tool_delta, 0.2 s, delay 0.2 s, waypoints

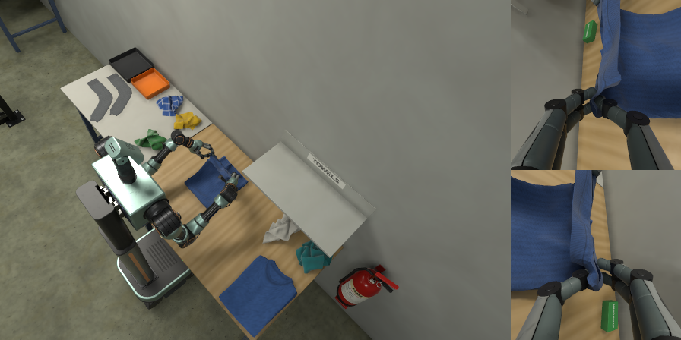R 47 1771 978, 9 64 76, 56 -67 49, 0, tips 0 -7 142, 12 9 145, -12 10 145. L -86 1770 1129, 77 63 -2, -56 67 -49, 0, tips 0 6 145, 12 -7 148, -12 -7 147. Base. Camera 1944, 9 86 50, 99 -10 0

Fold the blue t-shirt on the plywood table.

R501500499499500500500t500524484i500479489m500478489 L501500499500500500500t500467477i500530482m500528484 B502499500
